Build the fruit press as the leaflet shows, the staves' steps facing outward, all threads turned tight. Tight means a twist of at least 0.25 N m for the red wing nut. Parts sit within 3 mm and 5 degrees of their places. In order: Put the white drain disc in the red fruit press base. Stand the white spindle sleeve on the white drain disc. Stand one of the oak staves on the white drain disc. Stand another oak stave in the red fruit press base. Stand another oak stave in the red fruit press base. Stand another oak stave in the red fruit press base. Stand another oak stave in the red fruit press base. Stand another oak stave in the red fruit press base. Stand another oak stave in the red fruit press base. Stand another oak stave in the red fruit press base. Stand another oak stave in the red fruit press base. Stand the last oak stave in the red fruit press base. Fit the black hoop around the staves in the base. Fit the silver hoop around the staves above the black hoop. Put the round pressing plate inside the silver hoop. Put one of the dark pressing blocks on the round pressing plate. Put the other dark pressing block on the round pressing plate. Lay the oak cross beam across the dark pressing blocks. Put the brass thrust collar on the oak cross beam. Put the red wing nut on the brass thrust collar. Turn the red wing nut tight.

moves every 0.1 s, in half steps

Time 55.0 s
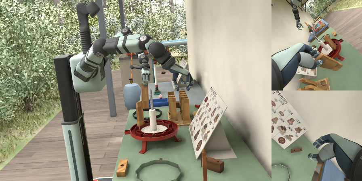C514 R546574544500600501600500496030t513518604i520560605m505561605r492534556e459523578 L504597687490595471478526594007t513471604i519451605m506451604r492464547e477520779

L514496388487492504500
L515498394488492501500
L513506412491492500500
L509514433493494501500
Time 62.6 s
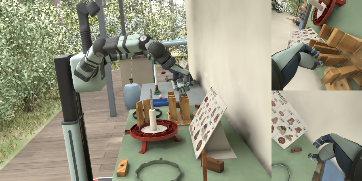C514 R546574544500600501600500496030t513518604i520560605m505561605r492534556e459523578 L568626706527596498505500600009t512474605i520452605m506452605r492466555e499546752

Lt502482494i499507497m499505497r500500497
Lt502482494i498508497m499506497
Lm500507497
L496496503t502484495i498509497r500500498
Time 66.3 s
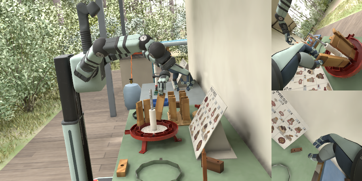C514 R546574544500600501600500496030t513518604i520560605m505561605r492534556e459523578 L528605652493594468528533590007t512471604i520452605m506451605r492464547e499539739

L498506504
L502508505
L510506507
L514502507503500499500
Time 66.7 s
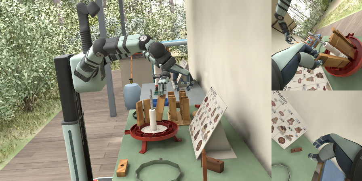C514 R546574544500600501600500496030t513518604i520560605m505561605r492534556e459523578 L529606652493594467528533590007t512471604i520452605m506451605r492464547e499541739

L511500496510500498500
L502498483517500497500
L488496470521500493500
L476496463523502485500
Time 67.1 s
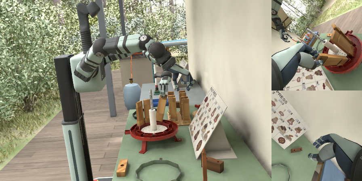C514 R546574544500600501600500496030t513518604i520560605m505561605r492534556e459523578 L530607649496598478528522593007t513471604i520452605m506451605r492464547e498538732

L466498470518502478500
L458502481511502474500
L454508493506502474500
L458514499503500477500
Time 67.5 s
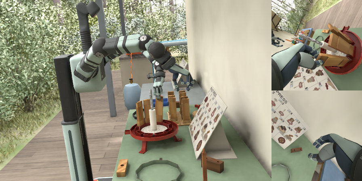C514 R546574544500600501600500496030t513518604i520560605m505561605r492534556e459523578 L523608644513598488532507594007t513471604i520452605m506451605r492464547e493527725

L470518501501500485500
L485516504
L494508504500500500500
hold
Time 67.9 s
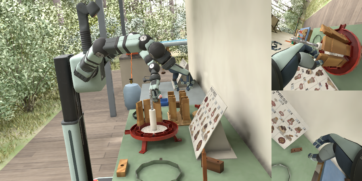C514 R546574544500600501600500496030t513518604i520560605m505561605r492534556e459523578 L519611644520597489533504594007t513471604i520452605m506451605r492464547e492525724

hold
hold
R498496517498498499500 Lt501492498i499504499m499504499
R502496537498494499500 L497494501t500499500i500501500m500501500
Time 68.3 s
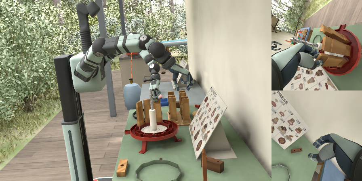C514 R547574546500600500600500497030t513518604i520560605m505561605r492534556e459522578 L519611644519597489532504594008t512472604i519451606m505451605r492464547e492525724

R505504565498488499500 L499478502t500501500i500499500m500499500
R509516589496480500500 L498456504e494484513
R512524609494474499500 L497432514500496500500t500500499i500499499m500499499
R515530622494468499500e508502502 L499418533501492503500t500501500i500499500m500499500
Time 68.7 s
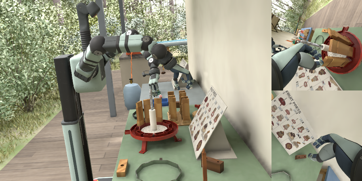C514 R550578566501600497599500514030t513518604i520560605m505561605r492534556e456520578 L519600646519598489531504595010t512473604i520451605m506450605r492464547e490521727

R515534626494462499500 L498424566503490504500t500505500i500493500m500494500r500501504
R514536623494458499500 L497440595503488504500t500509500i500490500m500491500r500502505
R515536626493456496500 L496458614502484505500t500508500i500491500m500491500r500502505
R515538626493454496500 L498468624502482505500r500501504
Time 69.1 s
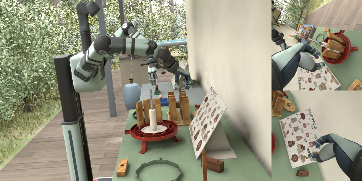C514 R553586593504600493590500544030t513518604i520560605m505561605r492534556e460520580 L519589667517598493520504598028t512481604i520441605m506441605r492466552e483509743

R514540623493452496500 L498474624502482505500r500500503
R515540622494452495500 L496474623504482506500e458486593
R514540619495452493500 L496474623503480508500
R513538621495452493500 L496474623503480508500r500500501
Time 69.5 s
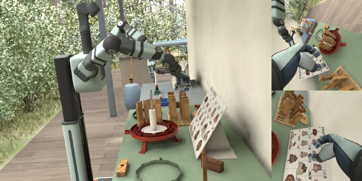C514 R557596619510599490568500573030t513518604i520560605m505561605r492534556e470521588 L518583693513599496506504600030t512482604i520440605m506439605r492466555e473505764

R513538621495452493500e558524549 L496474623503480508500
R513540621495452493500 L498474624503478508500
R514540619497454492500 L498474624503478508500
R514540619497456492500 L497474622503480508500
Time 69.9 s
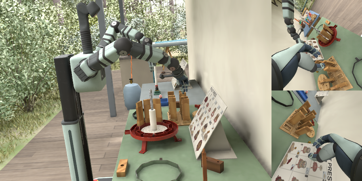C514 R560603642518598492542500591030t513518604i520560605m505561605r492534556e482526600 L518578717509600498491503600030t512482604i520440605m506439605r492466555e459504780

R514542619497460492500 L497474622502480505500
R514542615499464493500 L497474622502480505500
R511538599500470496500 L498476611502484505500
R509534581500478496500 L500478598502488505500e475528537
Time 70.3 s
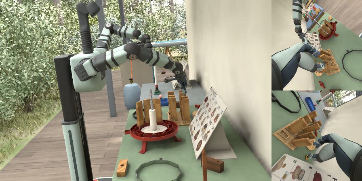C514 R564613670524597497513500599030t513518604i520560605m505561605r492534556e492535616 L517573746504600499476502597030t512482604i520440605m506439605r492466555e446506790

R509530567500484496500 L501480592503488504500e486552551
R508528555500488496500 L498482593502488505500e495556547
R504524540501490498500 L495484589502490505500e499538529
R499520520501494498500 L496494570e503520513
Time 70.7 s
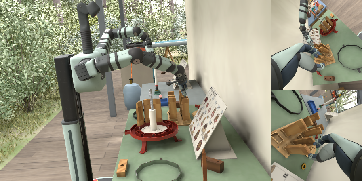C514 R566620681526597499504500600030t513518604i520560605m505561605r492534556e496543627 L517570765501600499469502595030t512482604i520440605m506439605r492466555e443517799

R498514504 L496502543502496501500e504510504
L496506521e507508504
L498506508e508506502
Le507502499
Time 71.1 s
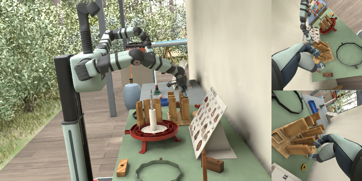C514 R566621681526596499504500600030t513518604i520560605m505561605r492534556e496544628 L517572770501600499468501595030t512482604i520440605m506439605r492466555e443520801

hold
hold
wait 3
R497498496 L497498496
R498500495 L498498495
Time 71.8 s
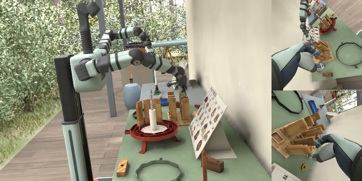C514 R566621681526596499504500600030t513518604i520560605m505561605r492534556e496544628 L517572770501600499468501595030t512482604i520440605m506439605r492466555e443520801

R496500494
hold
R497498496
hold
Rt500501500i500499500m501499500
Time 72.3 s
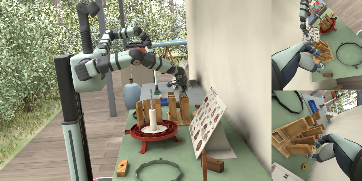C514 R566621680527596499504500600030t513518604i520560605m505561605r492534556e496544627 L517572769501600499468501595030t512482604i520440605m506439605r492466555e443520801

R498512499t500505500i500496500m501495500
R500526500499500502500
R499532502t500505500i500495500m500495500
R499528502t500504500i500495500m500495500
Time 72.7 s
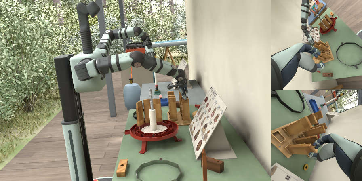C514 R566626681525597499504500600021t513523604i520556605m506556605r492534556e496548629 L517571769501600499468501595030t512482604i520440605m506439605r492466555e443520801

R498516499500500500500t500504500i500495500m500495500
Rt500504500i500495500m500495500
Rt500504500i500495500m500495500
Rt500504500i500495500m500495500
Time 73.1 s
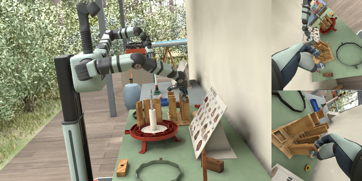C514 R566628681525597498504501600011t513527605i520551605m506550605r492534556e497550629 L517571769501600499468501595030t512482604i520440605m506439605r492466555e443520801

Rt499500500i500495500m500499500
Rt500504499i500498499m499498499
Rt501511496i499497498m499496497r500500498
Rt502518493i499495497m499493496
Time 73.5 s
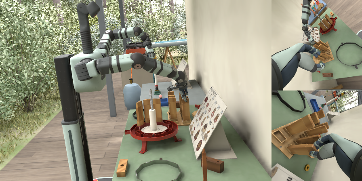C514 R566628681525597498504501600008t513527605i520548605m505548605r492534555e497550629 L517572769501600499468501595030t512482604i520440605m506439605r492466555e443520801

Rt502518493i498493497m500492496r500500497
Rt501516494i498491497
Rt501515495r500500498
Rr500500498
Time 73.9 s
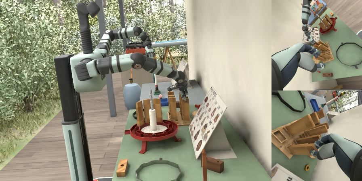C514 R566628681525597498504501600007t513529604i519549605m506548605r492534552e497550629 L517571769501600499468501595030t512482604i520440605m506439605r492466555e443520801

R496496498r500500498
R496480498
R497460496t501516494i499492497r500500498
R497438496
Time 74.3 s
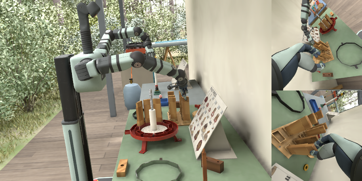C514 R566624681526597498504501600007t513528604i519548605m506548605r492534550e496547629 L517572769501600499468501595030t512482604i520440605m506439605r492466555e443520801

R494424495499504502500 L495498497
R485430472496516504500r500501498
R473446446492528507500e479440461
R468458426489542513500
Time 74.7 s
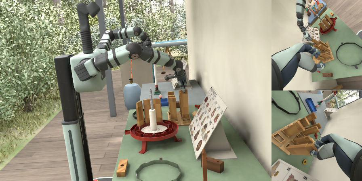C514 R565612677523597494512503599007t513529604i520548605m506548605r492534548e493534623 L517572770501600499468501595030t512482604i520440605m506439605r492466555e443520801

R465466418487552518500
R467470419487558521500r500501499
R469472419489558521500
R468474417491558522500
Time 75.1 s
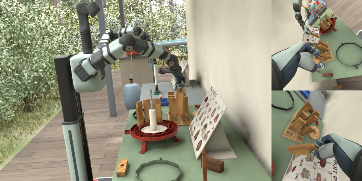C514 R557604657502598479553517583007t513529604i520548605m506548605r492536547e486522616 L517571769501600499468501595030t512482604i520440605m506439605r492466555e443520801

R466476416493556523500
R469482419497546519500
R471492428497536514500
R472510448497522510500e494506472
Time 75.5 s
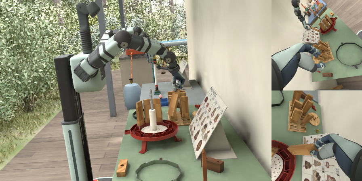C514 R550601640480596478575529559007t513529604i520548605m506548605r492536547e481518610 L517571769501600499468501595030t512482604i520440605m506439605r492466555e443520801

R474528471500510504500e500514473
R479530485
R483518489
R489506495
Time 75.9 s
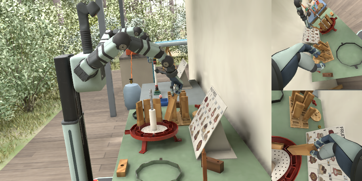C514 R545606636477595479577531556007t513529604i520548605m506548605r492536547e481519604 L517572769501600499468501595030t512482604i520440605m506439605r492466555e443519801

R495500497
hold
hold
hold
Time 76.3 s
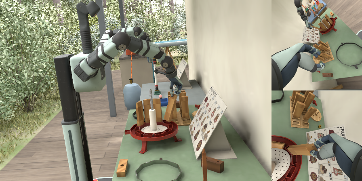C514 R545606635478595479577530556007t513529604i520548605m506548605r492536547e480519604 L517572769501600499468501595030t512482604i520440605m506439605r492466555e443519801

R489502504
R481504506498500499500
R484504505
R491504500
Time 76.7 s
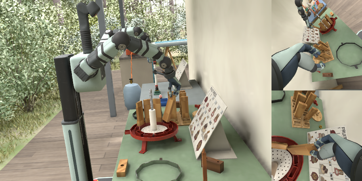C514 R543607637478595478577531556007t513529604i520548605m506548605r492536547e480519604 L517571769501600499468501595030t512482604i520440605m506439605r492466555e443519801

R499508497
R504510497
R512506495
R515502492501500498500
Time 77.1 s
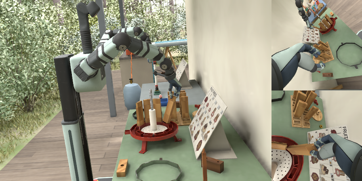C514 R544609636478595478577531556007t513529604i520548605m506548605r492536547e481520604 L517572769501600499468501595030t512482604i520440605m506439605r492466555e443519801

R504500487507500495500
R488498479513502488500
R471496472514502480500
R459496475511500474500
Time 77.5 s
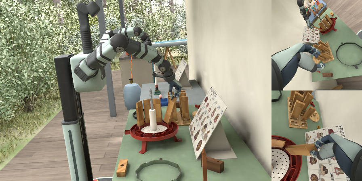C514 R543609633486598486580520557007t513529604i520548605m506548605r492536547e476521595 L517572769501600499468501595030t512482604i520440605m506439605r492466555e443519801

R453500492503502472500
R453504508494502472500
R458510517490502475500
R463516520490500479500
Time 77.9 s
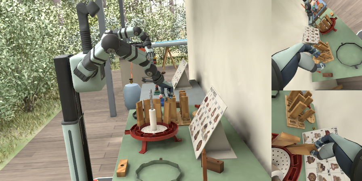C514 R534610633506598484583504556007t513529604i520548605m506548605r492536547e469520587 L517571769501600499468501595030t512482604i520440605m506439605r492466555e443519801

R475518514493500487500
R487516507
hold
hold
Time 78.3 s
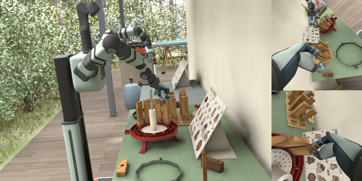C514 R531613635511597481583501556007t513529604i520548605m506548605r492536547e470521588 L517571769501600499468501595030t512482604i520440605m506439605r492466555e443519801

hold
hold
Rt501512496i499494498m499495498 L505486498e512498495
R499496497t500504499i500498499m500498499 L514476498e521494488
R499480497t500499500i500501500m500501500 L534480499e538486479
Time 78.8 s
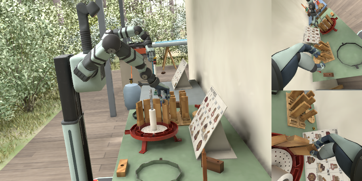C514 R531613635511597481583502556007t513528604i520548605m506548605r492536547e470521588 L518570769501600499468501595030t512482604i520440605m506439605r492466555e445519800

R498462499 L549490500e550484471
R501452507500498500500i500501500m500501500 L547504501503498499500
R507454517498494499500t500499500i500501500e495482511 L533512501
R523472543495484497500t500497500i500504500m500504500r500499502 L515514501
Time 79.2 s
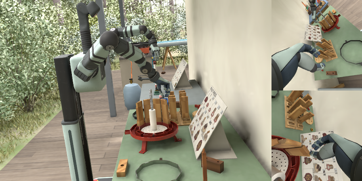C514 R532604637512597481582502557010t513527604i520550605m506550605r492536547e467516589 L528569770501600500467500594030t512482604i520440605m506439605r492466555e454517795

R537496568494474495500t500493500i500508500m500508500r500499504 L504512502
R551514590491464491500t500491500i500510500m500510500r500499504
R557522600490454488500t500494500m499507500r500499505 L498502499
R558526603491446487500r500499505
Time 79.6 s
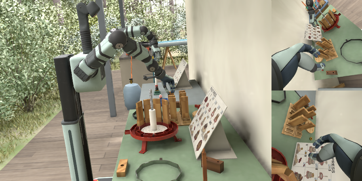C514 R543606655523595479564502577028t513519604i520559605m506559605r492534551e478518603 L529571770501600500467500594030t512482604i520440605m506439605r492466555e454518795

R559526601492442485500
R557528600494444481500
R556530598496446482500r500500501e548560569 L496498498
R554532590497452483500e543568566
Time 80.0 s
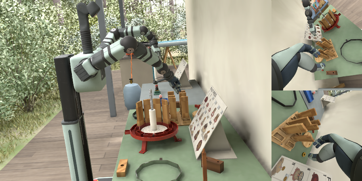C514 R557613678541590487527501596030t513518604i520561605m505560605r492534555e490528618 L529571770501600500467500594030t512482604i520440605m506439605r492466555e454518796

R549532581498460486500e536568567
R537528561498474490500
R524524541501484494500
R511520519502492496500
